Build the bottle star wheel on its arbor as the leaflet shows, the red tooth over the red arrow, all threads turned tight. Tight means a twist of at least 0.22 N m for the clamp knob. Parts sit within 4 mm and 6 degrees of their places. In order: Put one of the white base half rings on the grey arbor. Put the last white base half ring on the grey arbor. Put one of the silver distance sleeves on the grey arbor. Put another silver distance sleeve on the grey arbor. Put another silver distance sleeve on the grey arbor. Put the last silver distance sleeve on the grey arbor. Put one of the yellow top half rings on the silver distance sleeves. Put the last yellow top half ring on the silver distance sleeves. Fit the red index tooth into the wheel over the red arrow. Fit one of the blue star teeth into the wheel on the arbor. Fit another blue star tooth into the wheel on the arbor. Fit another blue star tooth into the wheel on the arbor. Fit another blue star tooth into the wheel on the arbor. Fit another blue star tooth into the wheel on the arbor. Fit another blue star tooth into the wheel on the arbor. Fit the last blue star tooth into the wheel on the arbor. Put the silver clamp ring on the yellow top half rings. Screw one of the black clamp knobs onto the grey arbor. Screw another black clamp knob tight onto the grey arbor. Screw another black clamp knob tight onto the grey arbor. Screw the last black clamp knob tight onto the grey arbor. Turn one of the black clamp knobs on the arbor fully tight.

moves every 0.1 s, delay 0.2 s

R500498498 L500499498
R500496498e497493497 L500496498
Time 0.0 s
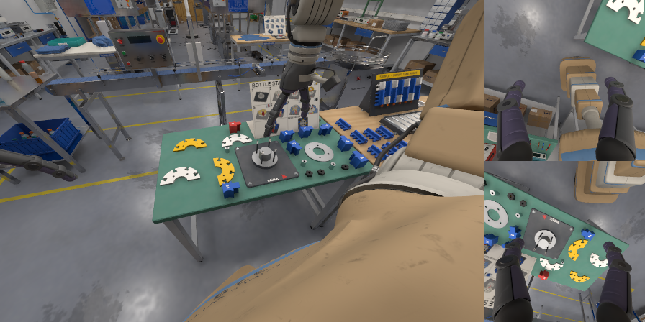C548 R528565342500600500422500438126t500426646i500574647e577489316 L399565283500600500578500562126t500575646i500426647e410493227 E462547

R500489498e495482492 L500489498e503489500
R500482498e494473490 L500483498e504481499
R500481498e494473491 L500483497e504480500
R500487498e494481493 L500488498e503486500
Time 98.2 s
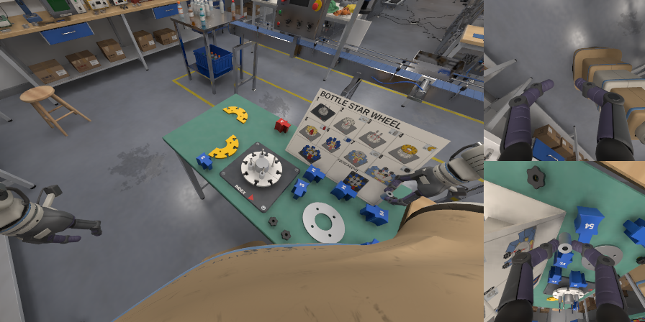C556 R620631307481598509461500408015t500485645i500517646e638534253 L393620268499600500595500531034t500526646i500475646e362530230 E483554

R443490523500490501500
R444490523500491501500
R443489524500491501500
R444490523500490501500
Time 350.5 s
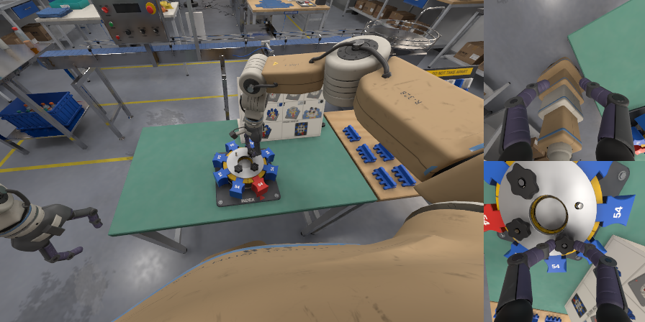C556 R507629350500600500466500594025t500479645i500520646e549539323 L396620266500600500528500596047t500532646i500468646e363529230 E483554

R501499499500496500500t500497500i500503500
R501499499500487500500t500495500i500504500
R501499499500471501500t500495500i500505500
R502499498500455501500
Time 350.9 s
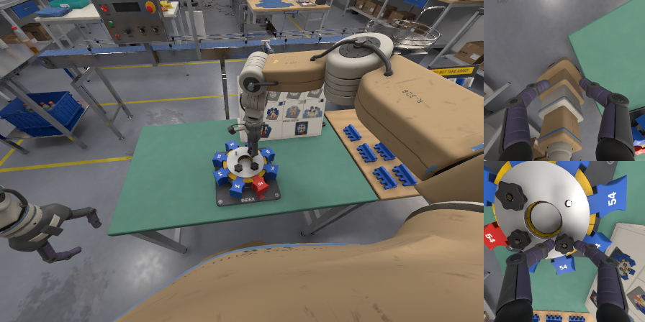C556 R507628350500600500478500597030t500476645i500523646e549539323 L396619266500600500528500596047t500532646i500468646e364529230 E483554

R502498499500449500500
R501498499500447500500
R501498499500447500500e493489499
R502499498500448500500
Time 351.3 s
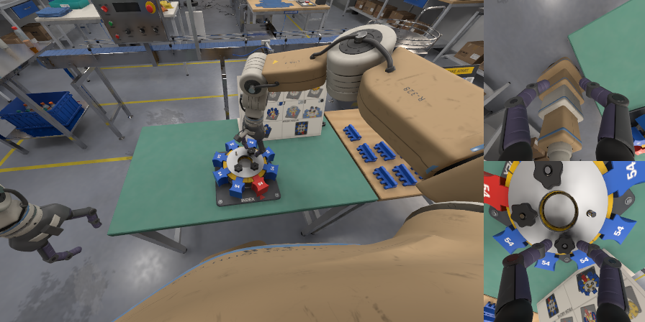C556 R507628350500600500423500563039t500472645i500528646e549536323 L396619266500600500528500596047t500532646i500468646e363529230 E483554

R502499499500447500500
R502500499500447500500
R501498499500447501500e496499498
R501498498500448501500e500504500
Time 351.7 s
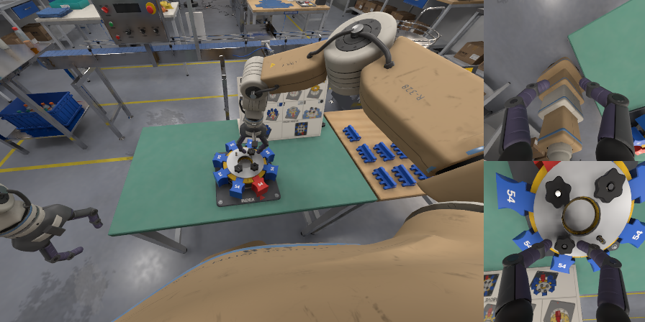C556 R507629350501600500401500490039t500472645i500528646e547533322 L396620266500600500528500596047t500532646i500468646e364530230 E483554

R502499499500447500500
R502499499500447500500e496502499
R501499499500446500500
R502499499500447500500e499502501
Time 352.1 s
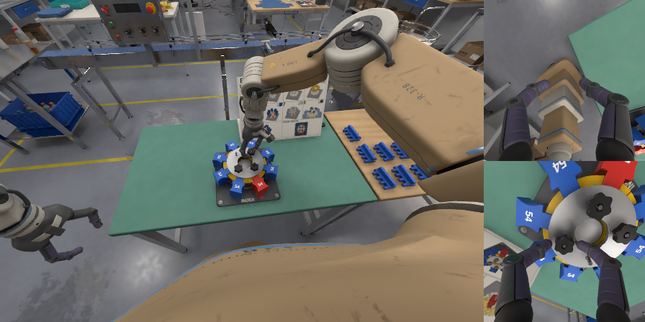C556 R507629350500600500437500422039t500472645i500528646e547532322 L396620266500600500528500596047t500532646i500468646e364529230 E483554

R502498498501447500500
R502499498500448500500e498501500
R501499499500447500500e499504501
R501499500500447500500e499504501
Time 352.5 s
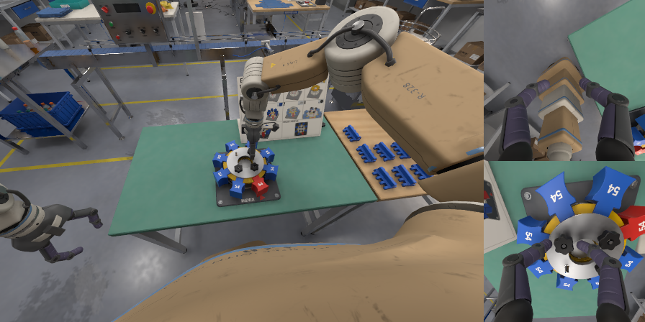C556 R507629350500600500511500401039t500472645i500528646e547531322 L396620266500600500528500596047t500532646i500468646e364530230 E483554

R501499499500448500500
R501498499500448500500e499500501
R502498499500448501500e500503500
R502499499500447500500e498502500
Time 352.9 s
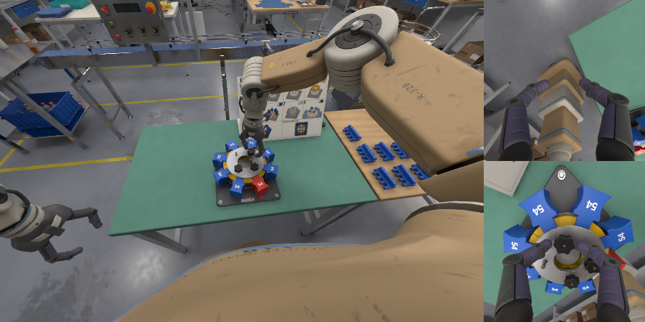C556 R507629350501600500578499438039t500472645i500528646e546531322 L396619266500600500528500596047t500532646i500468646e364529230 E483554

R502499499500446500500e499502501
R501499499500447500500
R502499499500447500500e498502500
R501498499500451500500t500505500i500495500
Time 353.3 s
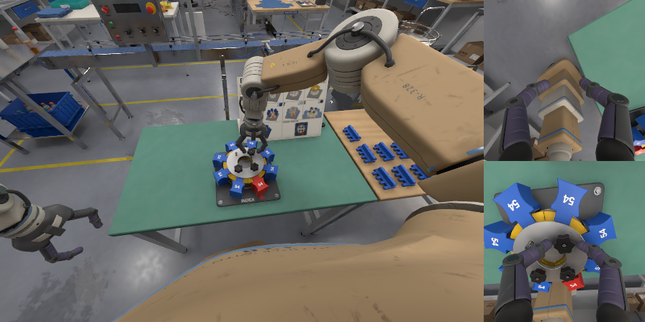C556 R507629350500600500599500512039t500472645i500528646e547532322 L396620266500600500528500596047t500532646i500468646e364530230 E483554

R502499499500467501500t500511500i500489500
R502499498500484501500t500502500i500495499
R502498499500495500500t500512496i500480493
Rt500525488i500463481
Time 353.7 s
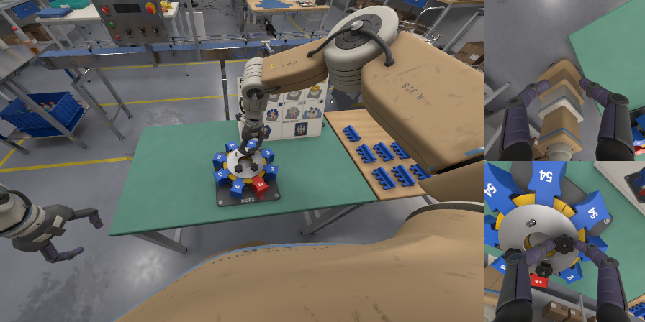C556 R507630350500600500575500566030t500477646i500524647e547531322 L396620266500600500528500596047t500532646i500468646e364530230 E483554

Rt500533483i500455473
hold
R501498499t500531485i500457475
hold
R501498499500512500500t500532483i500455472
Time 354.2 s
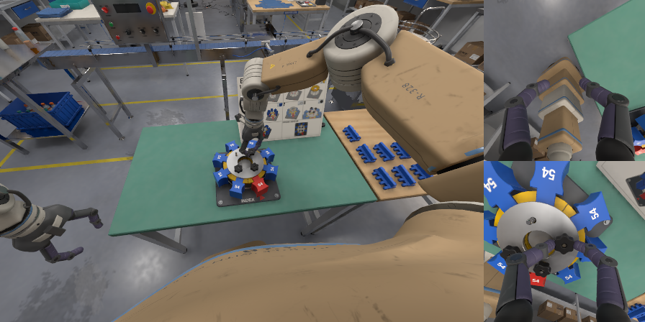C556 R507630350500600500574500567026t500478645i500521646e546531322 L396620266500600500528500596047t500532646i500468646e364530230 E483554

R501498499500533500500
R501498499501549501500
R501498499501554501500
R501498500500555500500
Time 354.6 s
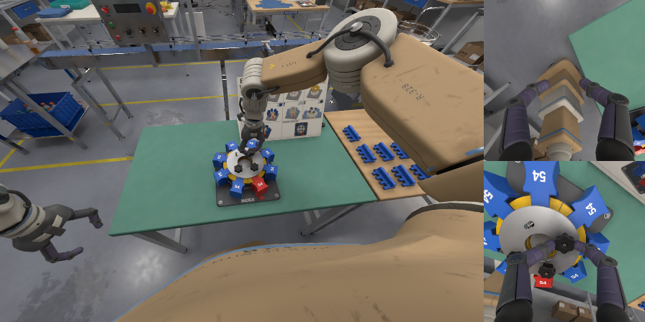C556 R507630350501600500587500549026t500479645i500521646e547532322 L396620267500600500528500596047t500532646i500468646e364530230 E483554

R501498500500554500500
R502498500500554500500
R502498500500554500500
R502498499500554500500e498504499
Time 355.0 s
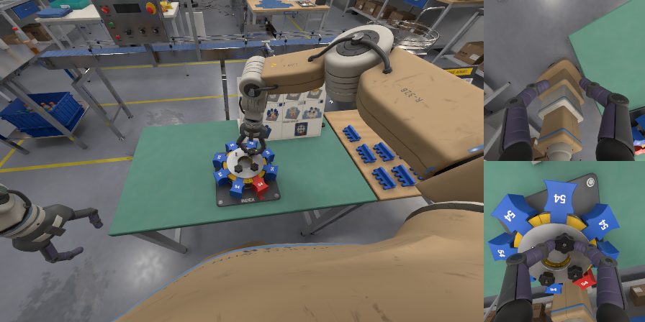C556 R507630350500600500596500471026t500479644i500521646e548537323 L396620267500600500528500596047t500532646i500468646e364530230 E483554

R502498499501555500500e498499499
R502498499500554500500e497498498
R503498499500553500500
R503498499500554500500e498501499
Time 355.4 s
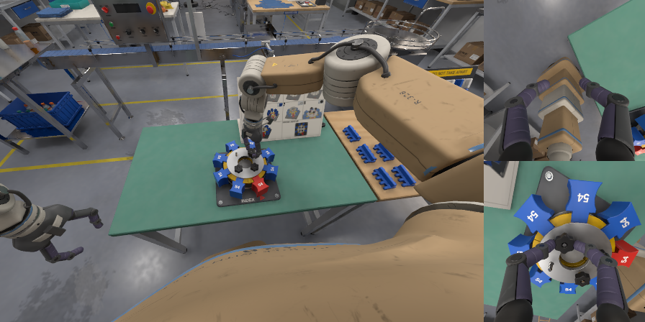C556 R507630350500600500545500411026t500479644i500521646e549539323 L396620266500600500528500596047t500532646i500468646e364530230 E483554

R503498499500554500500e497498499
R503498498500555500500e498499499
R503498498500554500500
R503498498500554500500e498500499
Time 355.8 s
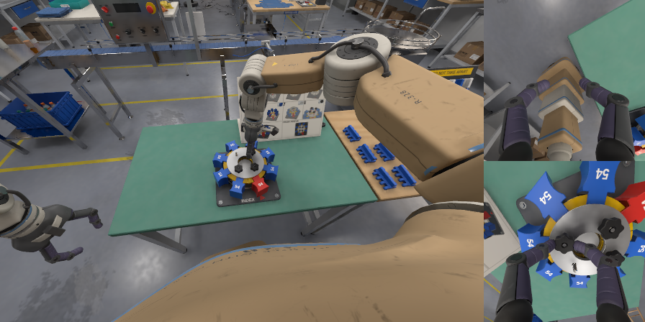C556 R507630350500600500467500406026t500479644i500521646e549539323 L396620266500600500528500596047t500532646i500468646e364530230 E483554

R502498498500555500500
R502498498500554500500e497502499
R502498497500554500500e496498500
R502498497500554500500
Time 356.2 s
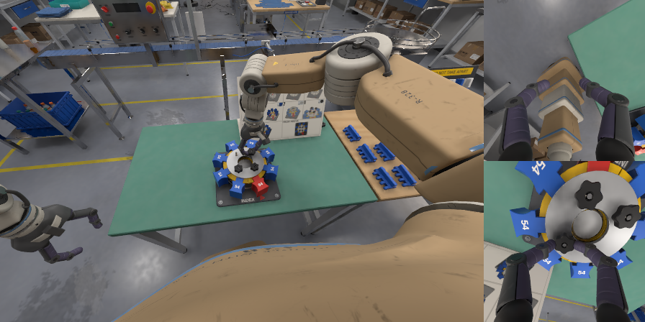C556 R507630351500600500405500468026t500479644i500521646e549539323 L396620266500600500528500596047t500532646i500468646e364529230 E483554

R502498497499553500500e496502500
R501498497499555500500e495499498
R501498497500555500500e496496499
R501498497500554500500
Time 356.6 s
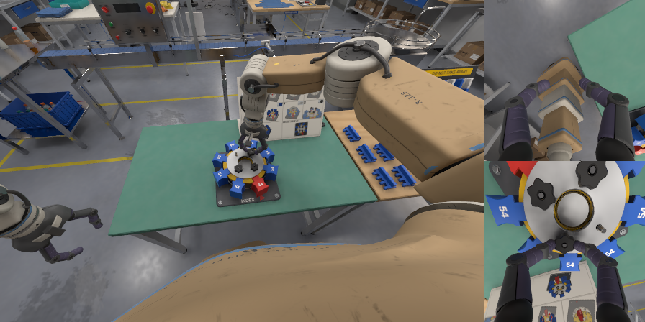C556 R507630350500600500407500537026t500479644i500521646e549540323 L396620266500600500528500596047t500532646i500468646e363530230 E483554

R501498498500554500500
R500498498500541500500t500517494i500474490
R500498498500520501500t500501500i500500501
R500498498500502501500t500498500i500502500
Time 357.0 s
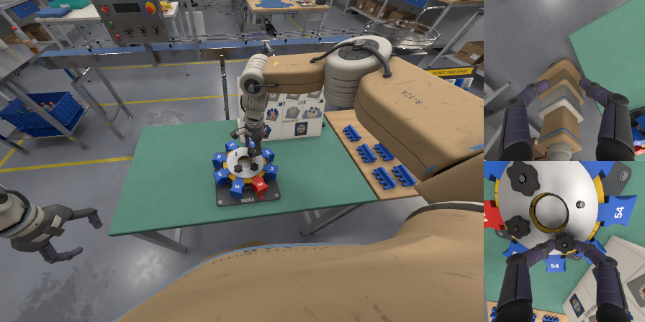C556 R507630350500600500464500593025t500479644i500521645e549540323 L396619266500600500528500596047t500532646i500468646e363529230 E483554

R500498498500492500500t500497500i500504500
R499499498500479500500i500502499e493489498
R500499498500462500500
R502498499500451500500i500502500
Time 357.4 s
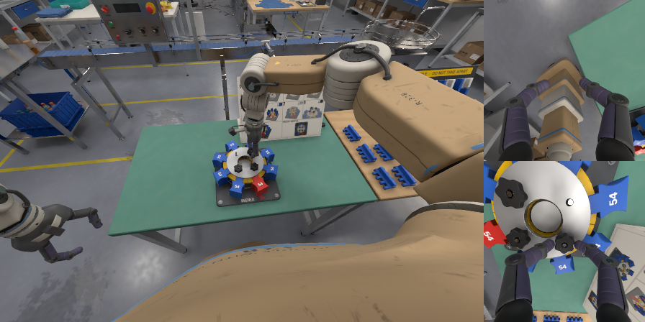C556 R507629350500600500476500597032t500476645i500524646e550541323 L396619266500600500528500596047t500532646i500468646e363529230 E483554

R502499499500448500500t500498500
R502499499500448500500t500498501i500502501
R502498499500449500500t500498501
R502498499500447500500t500498501
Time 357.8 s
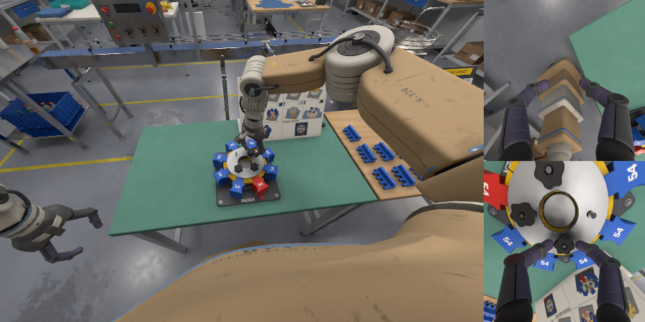C556 R507630350500600500421500562035t500474645i500526646e548536323 L396620266500600500528500596047t500532646i500468646e364530230 E483554

R502498499500447500500i500501500
R502499498500448500500
R501499499500449500500e496501499
R501499499500448500500e498506500
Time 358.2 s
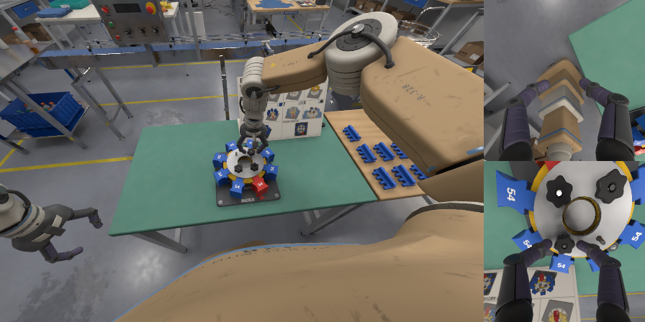C556 R507630350500600500401500488039t500472646i500527647e547532322 L396620266500600500528500596047t500532646i500468646e364530230 E483554

R502499499500448500500
R502499499500447500500e498501500
R501498499500448500500e499503501
R501499499500449500500
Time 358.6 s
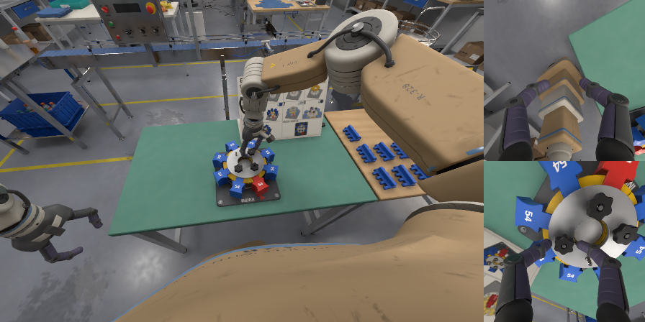C556 R507630350500600500437500422040t500472646i500528647e547532322 L396620266500600500528500596047t500532646i500468646e364530230 E483554

R502499499500447500500e498501500
R502498499500448500500e498502500
R502499499500447500500e499503501
R501499499500448500500
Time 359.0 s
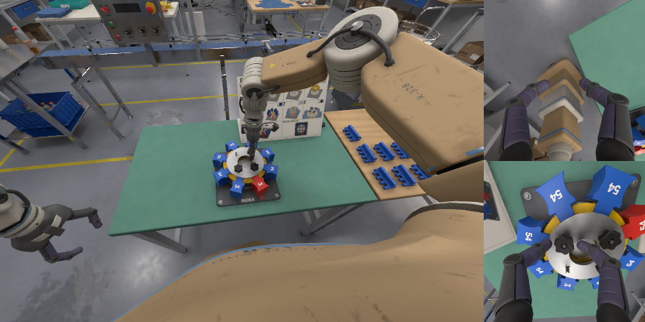C556 R507629350500600500510500400040t500472646i500528647e547532322 L396619266500600500528500596047t500532646i500468646e364529230 E483554

R501499498500448500500e498501500
R501498498500448500500e499503501
R502499499500448500500e499503501
R502499500500449501500e499501500
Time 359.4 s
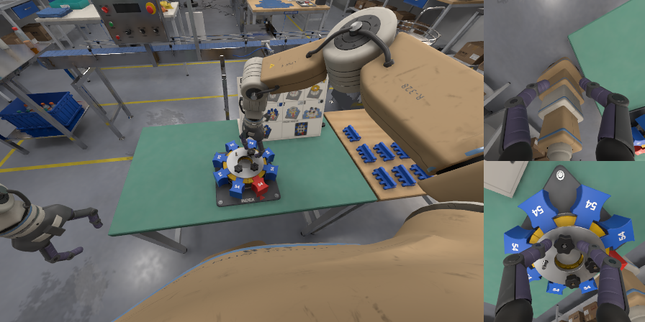C556 R507629350500600500577500437040t500472646i500528647e547532322 L396620266500600500528500596047t500532646i500468646e364529230 E483554

R502500499500449501500e498501499
R501498499500447500500e497500500
R501498498501448500500e499503500
R501499498500458500500t500511500i500488500
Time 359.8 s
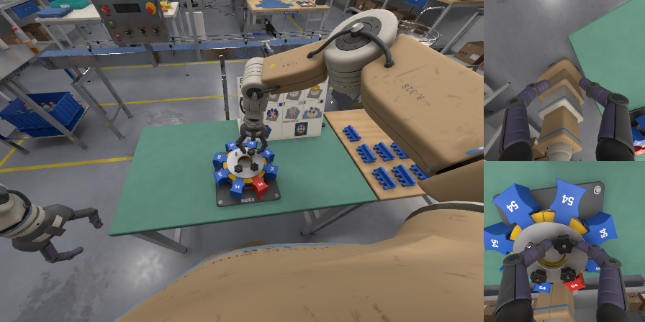C556 R507630350500600500600500510040t500472646i500528647e547532322 L396620266500600500528500596047t500532646i500468646e364530230 E483554

R502499499500476500500t500509498i500488497
R502498500500490500500t500504500i500496500
Rt500507498i500490497
Rt500521492i500472488
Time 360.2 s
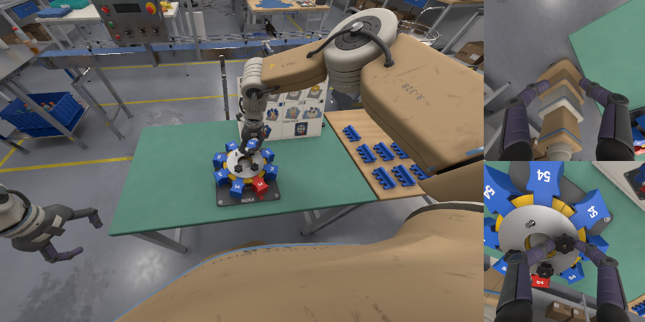C556 R507630350500600500577500563028t500478646i500522647e547532322 L396620266500600500528500596047t500532646i500468646e364530230 E483554

Rt500533484i500457475
Rt500535481i500454471
R501498499500512501500i500454471
R502498499500534501500
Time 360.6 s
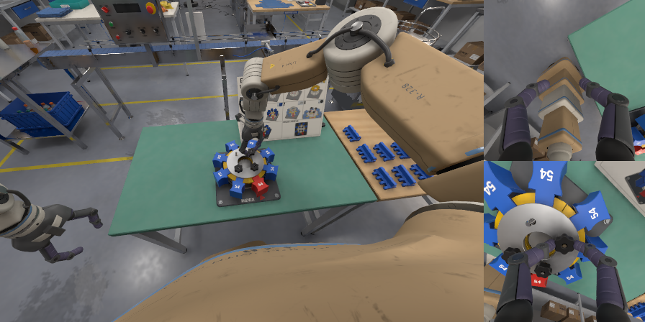C556 R507630350500600500576500565025t500479646i500521646e547532322 L396620266500600500528500596047t500532646i500468646e364530230 E483554

R502498499500549500500
R502498499500555500500
R502498499500556500500
R502498499500554500500
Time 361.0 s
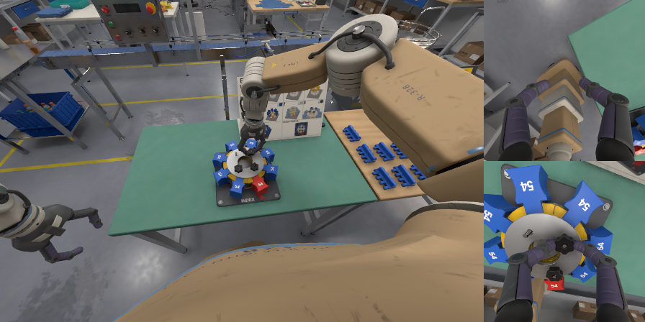C556 R507630350500600500596500528024t500480645i500521646e548534323 L396620266500600500528500596047t500532646i500468646e364530230 E483554

R502498499500554500500
R502498499500554500500e497504500
R502498499500554500500
R502498498500555500500e497501500
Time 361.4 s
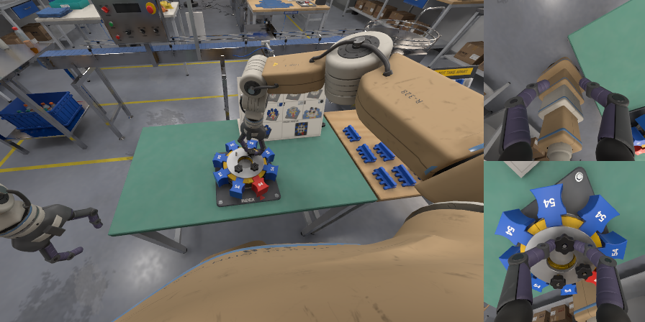C556 R507630350500600500585500448024t500480645i500521646e549539323 L396620266500600500528500596047t500532646i500468646e364530230 E483554

R502498498500554500500e496498500
R502498498500555500500e496499500
R502498498500555500500e497501499
R502498498500555500500e497502499
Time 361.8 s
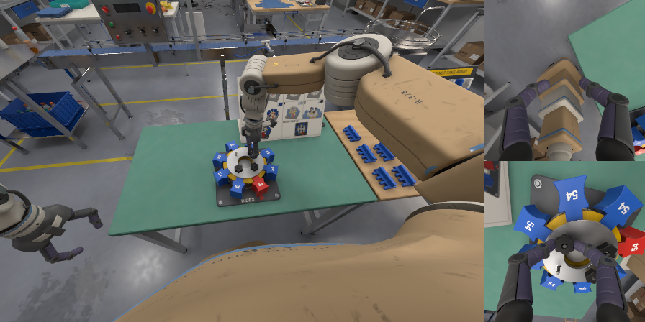C556 R507630350500600500521500402024t500480645i500521646e549539323 L396620266500600500528500596047t500532646i500468646e364530230 E483554

R502498498500555500500e497501499
R502498498500556500500e496500500
R501498498500555500500e495499499
R501498498500554500500
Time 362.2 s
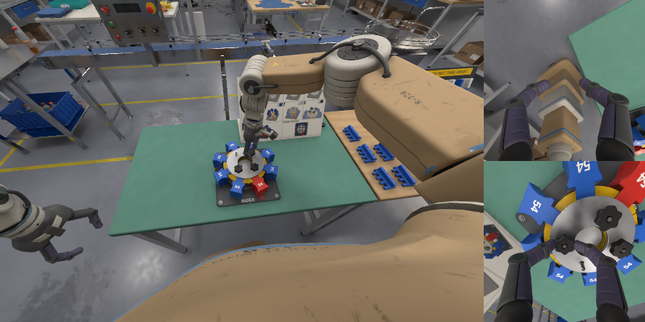C556 R507630350500600500443500418024t500480645i500521646e549539323 L396620266500600500528500596047t500532646i500468646e364530230 E483554

R501498498500555500500e497503498
R501498498500555501500e498499500
R501498498500554500500e497499498
R501498498500555500500e497499498
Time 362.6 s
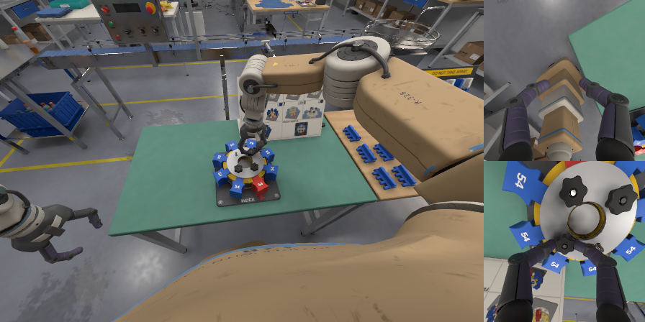C556 R507630350500600500401500486024t500480645i500521646e549540323 L396620266500600500528500596047t500532646i500468646e363530230 E483554

R501498499500544500500t500518493i500474489
R501498499500521500500t500499500i500499500
R501498499500502500500t500498500i500502500
R501498498500492500500t500496500i500504500
